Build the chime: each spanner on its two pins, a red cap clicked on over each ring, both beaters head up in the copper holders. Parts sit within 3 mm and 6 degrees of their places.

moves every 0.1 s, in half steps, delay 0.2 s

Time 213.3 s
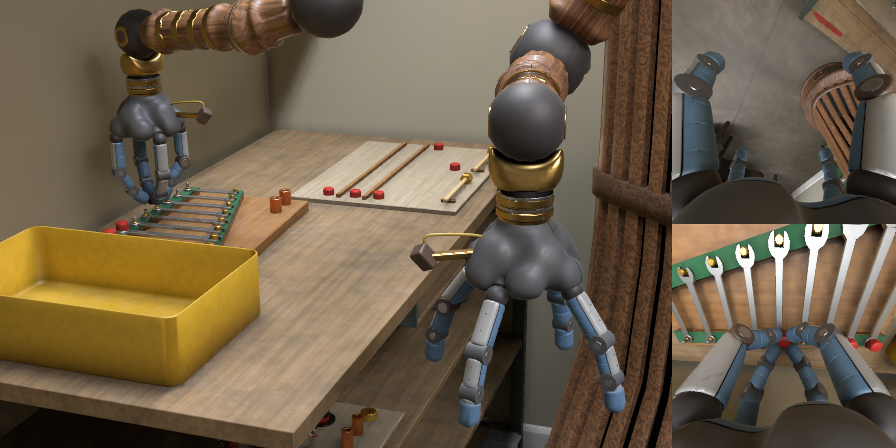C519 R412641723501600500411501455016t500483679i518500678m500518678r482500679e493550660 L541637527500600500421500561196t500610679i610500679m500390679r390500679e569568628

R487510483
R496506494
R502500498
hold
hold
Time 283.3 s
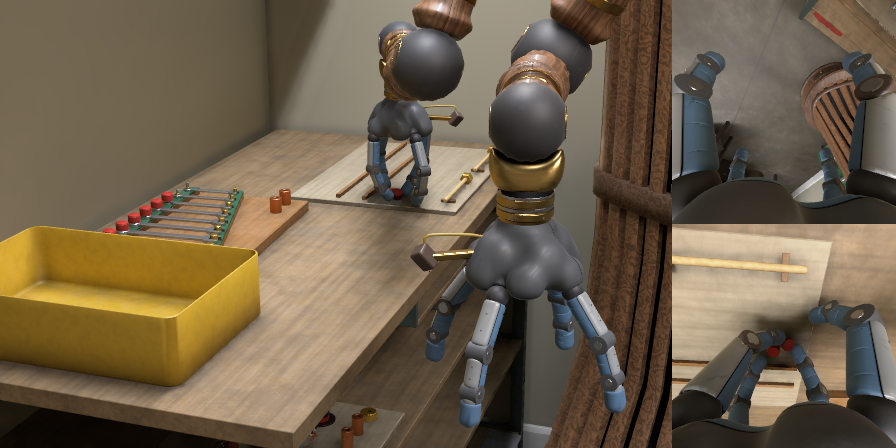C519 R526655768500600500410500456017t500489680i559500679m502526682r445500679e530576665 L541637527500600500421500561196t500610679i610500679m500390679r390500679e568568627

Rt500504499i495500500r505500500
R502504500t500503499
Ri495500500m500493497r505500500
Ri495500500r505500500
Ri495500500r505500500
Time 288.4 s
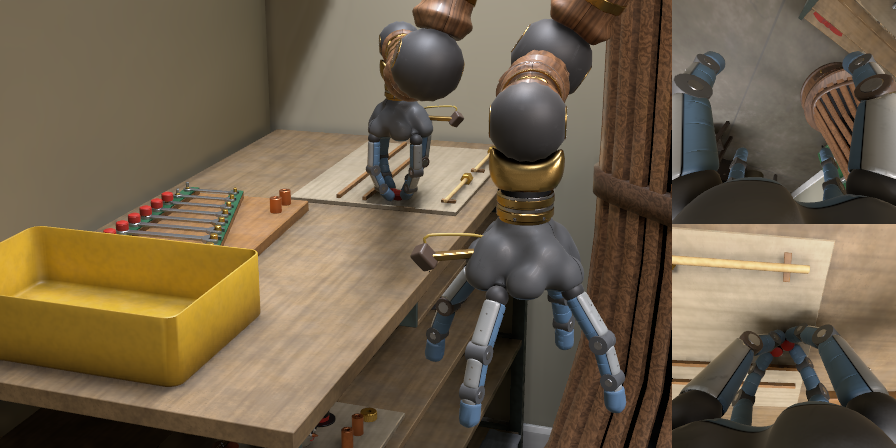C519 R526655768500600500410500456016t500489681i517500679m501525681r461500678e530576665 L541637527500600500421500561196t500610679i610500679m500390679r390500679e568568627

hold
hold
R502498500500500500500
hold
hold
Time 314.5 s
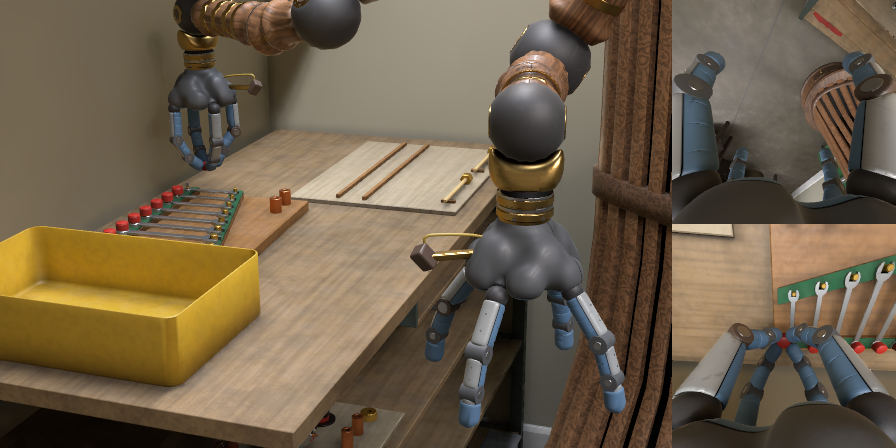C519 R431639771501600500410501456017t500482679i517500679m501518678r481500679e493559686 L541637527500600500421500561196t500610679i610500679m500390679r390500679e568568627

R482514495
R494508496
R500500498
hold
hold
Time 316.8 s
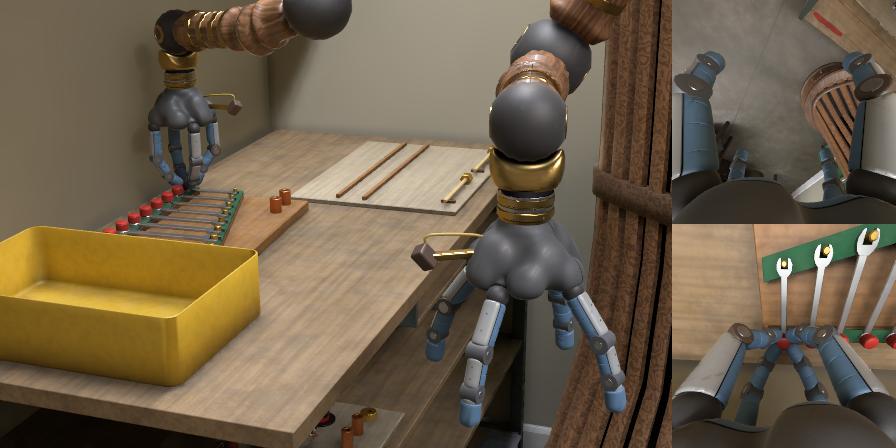C519 R423647770500600500410500456016t500482678i517500678m501518678r482500679e489556692 L542637527500600500421500561196t500610679i610500679m500390679r390500679e569568627

R504522498
R502508498
R502492498
R504492500e494494494
Re494494498
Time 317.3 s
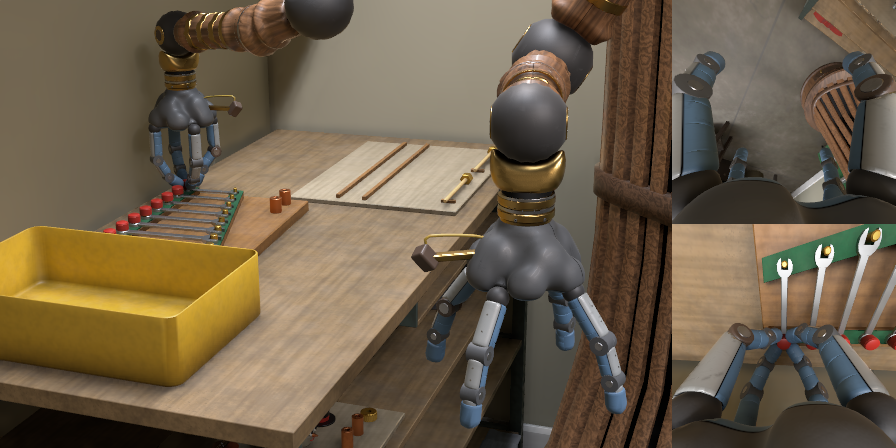C519 R423647770500600500410500456016t500483678i517500678m501518678r482500678e490556693 L541637527500600501421500561196t500610679i610500679m500390679r390500679e569568627

R504494498
hold
hold
hold
R502496500e504502506
Re513512513
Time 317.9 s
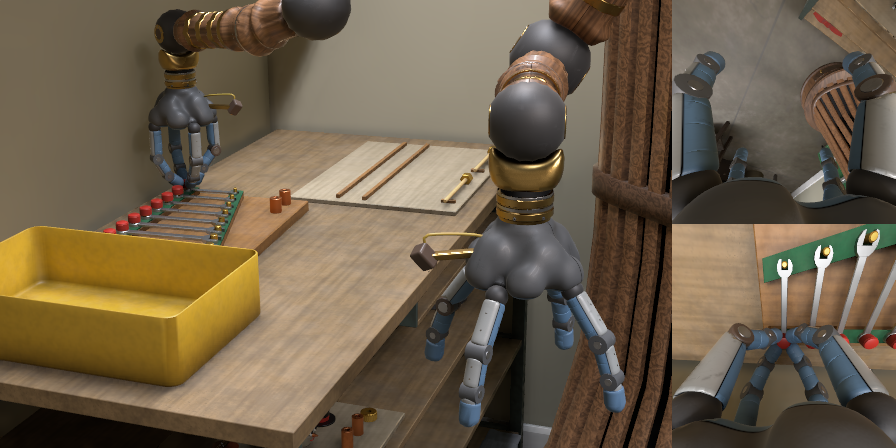C519 R423647770500600500410500456015t500483678i517500678m501518678r482500679e489556692 L541637527500600500421500561196t500610679i610500679m500390679r390500679e568568627

Re519520517
Re521520519
Re521518519
Re521516519
Rt500508496i487500493m499487493r514500493e517514519
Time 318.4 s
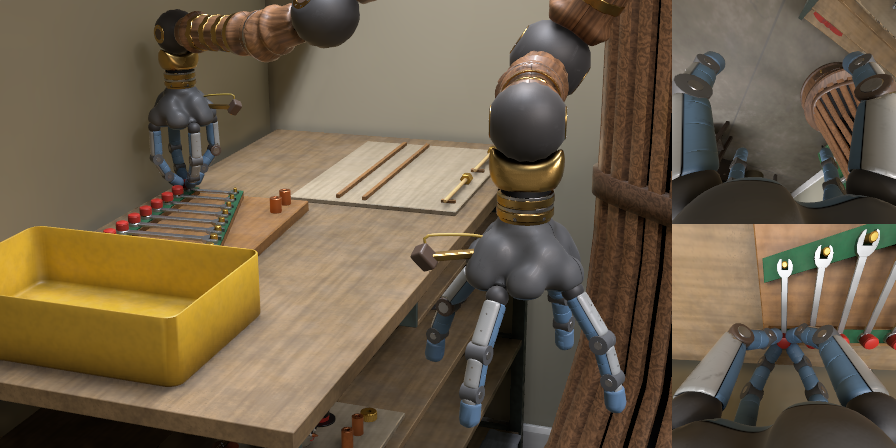C519 R423647770500600500410501456015t500483678i517500678m501518678r482500679e493560695 L541637527500600500421500561196t500610679i610500679m500390679r390500679e568568627

R502494498t500501500i499500500m500499500r501500500
Rt500499500i501500500m500501500r499500500e506506508
Rt500499499i501500499m500501499r499500499
R508488500t500499499i501500499m500502499r499500499
R514468501500496502500t500498499i502500499m500502499r498500499
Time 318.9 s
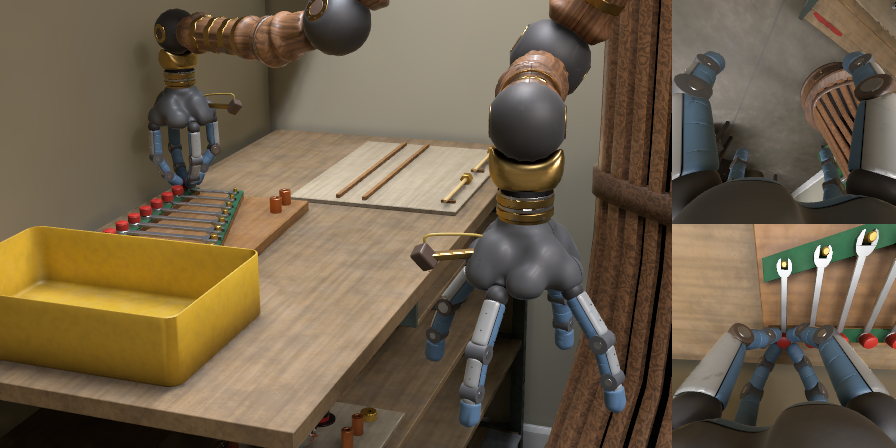C519 R423647770500600500410500456019t500481679i518500679m501519679r480500680e498564698 L541637527500600500421500561196t500610679i610500679m500390679r390500679e569568627

R534462502500490500500t500495500i506500500m500505500r495500500
R570472506500478500500m499504501
R598484507500470500500t500496501i504500501
R610488510498468500500i502500501e578546494
R612490510498466500500m500501500e580542500
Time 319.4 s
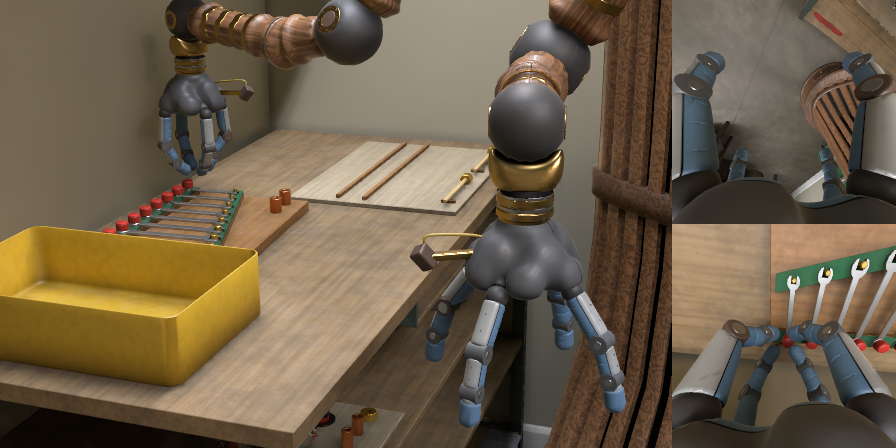C519 R431640771500600501415500448027t500477678i523500678m501524678r476500678e504568696 L541637527500600500421500561196t500610679i610500679m500390679r390500679e568568627

R612492510498464498500
R610492510500464498500
R610492510500466498500
R612494508498466498500
R610496510498466500500
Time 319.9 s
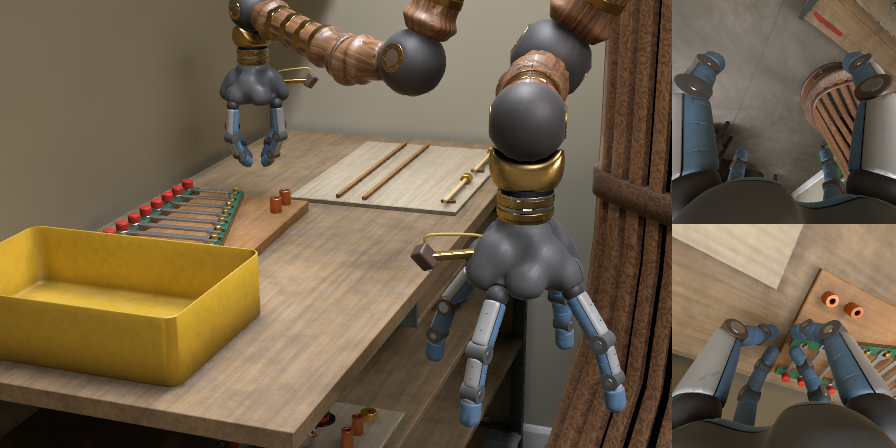C519 R460637774499600501436500423030t500475679i525500679m500525679r475500679e530582697 L541637527500600500421500561196t500610679i610500679m500390679r390500679e569568627

R606498510498470500500
R600498507498472498500
R594500507498472498500e618500550
R594502509498472500500e623490555
R596502511498472500500e622482548
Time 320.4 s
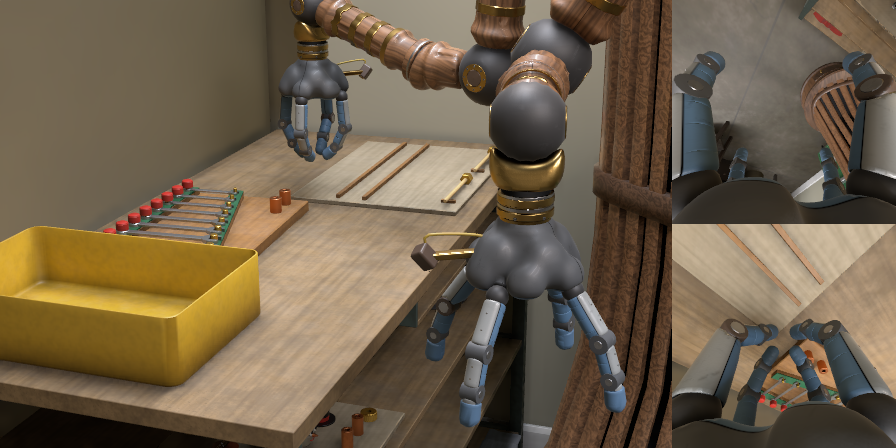C519 R488636776500600501462501408031t500475679i525500679m500525679r475500679e564588707 L541636528500600500421500561196t500610679i610500679m500390679r390500679e568568627

R602504509498470500500e620474538
R608508510498468500500
R610510510498468500500
R612510510498466500500
R612512510498466500500
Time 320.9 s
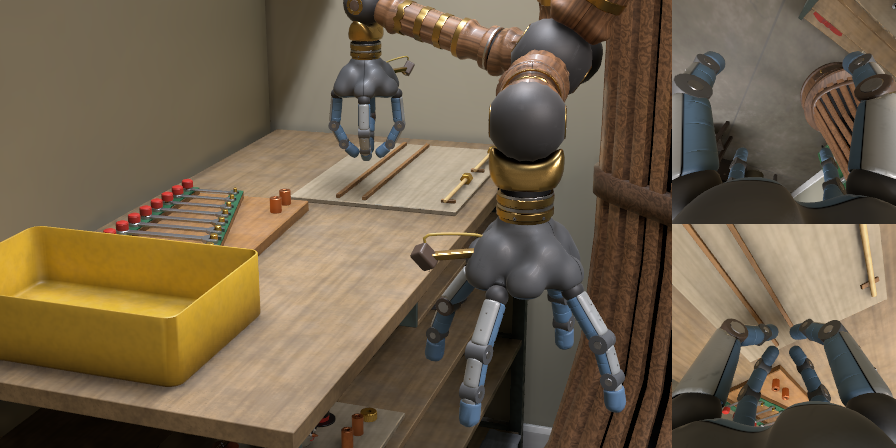C519 R514637779500600501490501401031t500475679i525500679m500525679r475500679e599582720 L541637528500600500421500561196t500610679i610500679m500390679r390500679e568568627

R610514508498466502500e602448501
R602514507498468502500e598440509
R590512507498472500500e591430529
R578512508500476500500e573436524
R562514505500480500500e550456507
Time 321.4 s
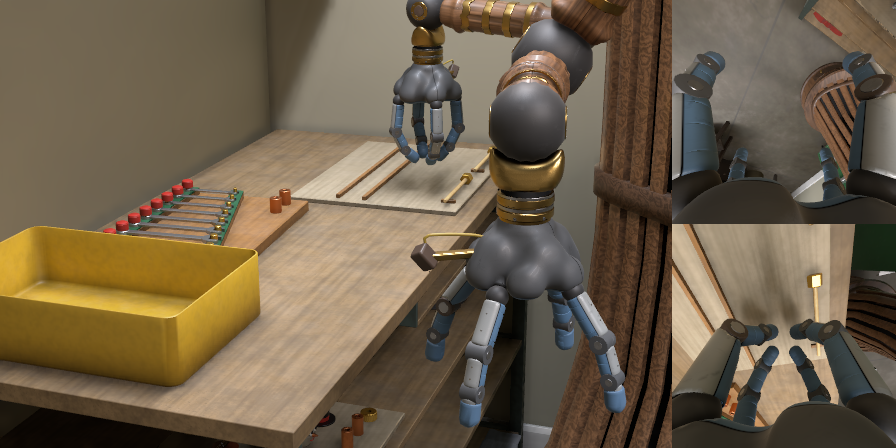C519 R543641781499600500522501402031t500475679i525500679m500525679r475500679e629567723 L541637527500600500421500561196t500610679i610500679m500390679r390500679e568568627

R548514503500486500500
R530516502500492500500
R516516501
R506510498
hold
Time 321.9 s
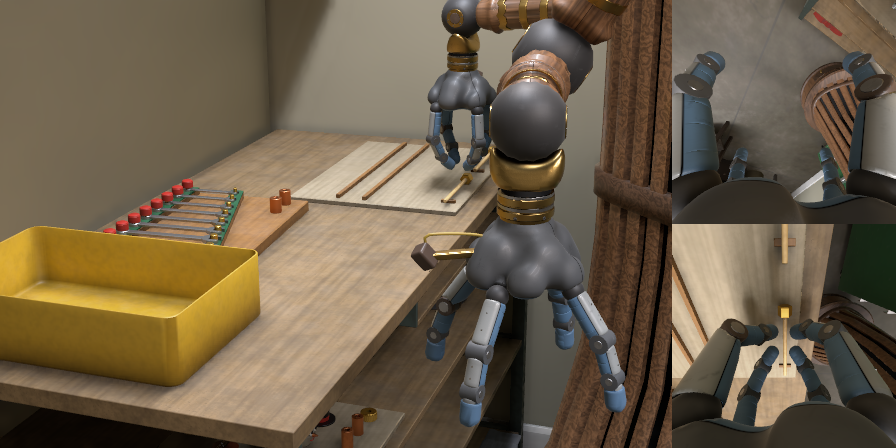C519 R558646783500600500538500408031t500475679i525500679m500525679r475500679e643556725 L541637528500600500421500561196t500610679i610500679m500390679r390500679e568568627

hold
R502498500
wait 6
R502500498
hold
hold
hold
R500512498
R498526498
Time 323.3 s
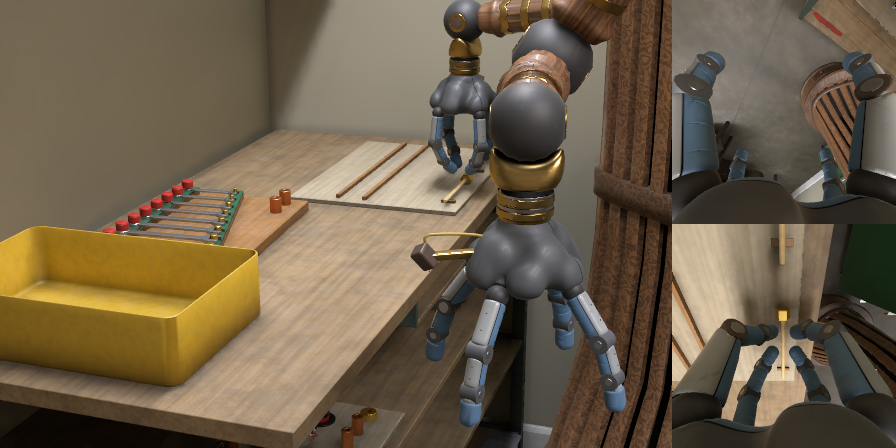C519 R558647783500600500538500408031t500475679i525500679m500525679r475500679e643556725 L541637528500600500421500561196t500610679i610500679m500390679r390500679e568568627

R498528498
R500524498
R500518498
R502512498
hold
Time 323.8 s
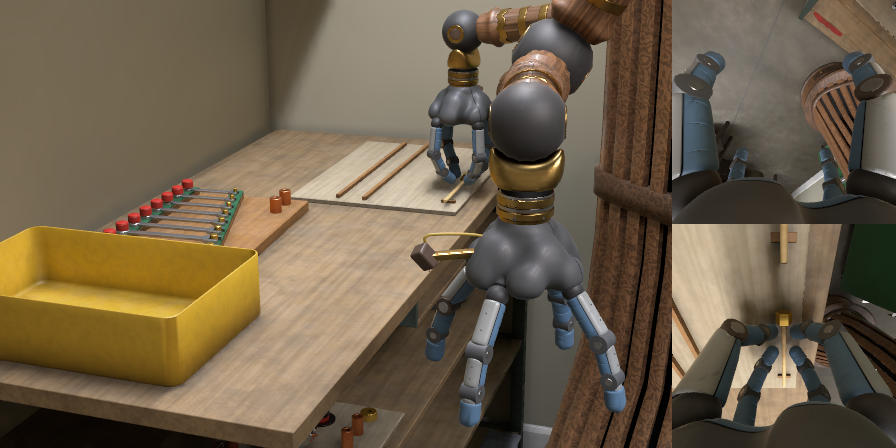C519 R558653783500600500538500408031t500475679i525500679m500525679r475500679e641557726 L541637528500600500421500561196t500610679i610500679m500390679r390500679e568568627

R502500498
hold
hold
R502504500t500503500i497500500m500498500r502500500e496506494
R502508500t500505500i495500500m500496500r505500500
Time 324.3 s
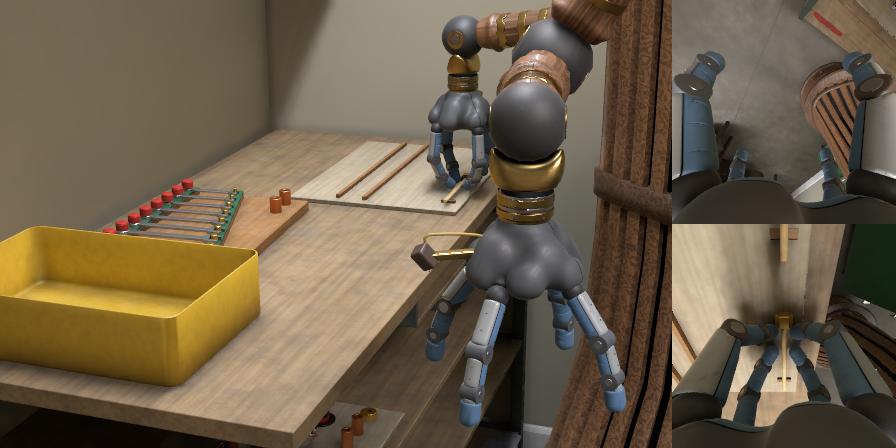C519 R558655782500600500538500408031t500475679i525500679m500525679r475500679e641557726 L541637528500600500421500561196t500610679i610500679m500390679r390500679e568568627

Rt500505500m500496500
Rt500505500i494499500m500495500r505500500
R500504498498500502500t500505500i494499500m500495500r505500500
Rt500506500i494500500m500495500r505500500
Rt500506500i493500499m500495500r505500500
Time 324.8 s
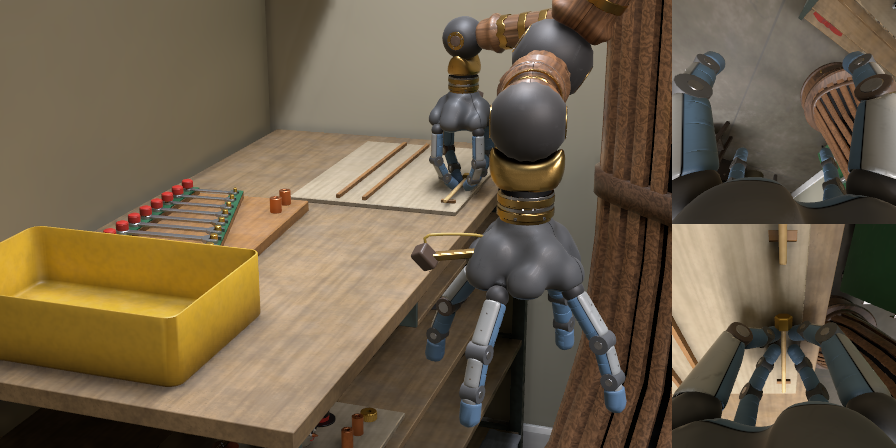C519 R558656783500600500538500408020t500481679i521500680m500520679r480500679e640558725 L541637527500600500421500561196t500610679i610500679m500390679r390500679e568568627

Rt500500499i492500499m500499500r506500500
R496506496r500500499
Rt500506498i492499496m499493497r505500497
Rt500511496i487499492m499487493r510501493
Rt500514494i482499489m499482490r516501491
